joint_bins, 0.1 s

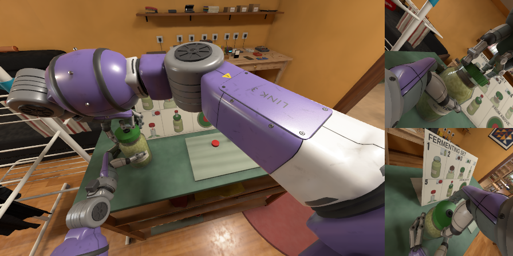R joints 122 -8 -98 68 -107 111 -45, 532 60 173, 0 0 -100, 45 -89 0, 72, tips 10 6 124, 25 93 125, 7 93 125, -10 43 56. L joints 21 12 -11 113 32 -22 65, 528 63 91, 49 -86 -14, -87 -50 1, 90, tips 16 4 125, 21 -102 125, 3 -100 126, -13 -99 122. Torso joints 426. Base. Head -23 44. Camera 163 -32 491, 66 -27 -70, -38 -92 0

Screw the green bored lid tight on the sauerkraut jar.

127 125 128 120 130 131 132 151 129 128 128 128 128 128 128 128 128 128 128 128 128 128 128 128 128 128 128 199 128 128 128 128 128 128 128 128 128 128 128 128 128 128 128 128 128 128
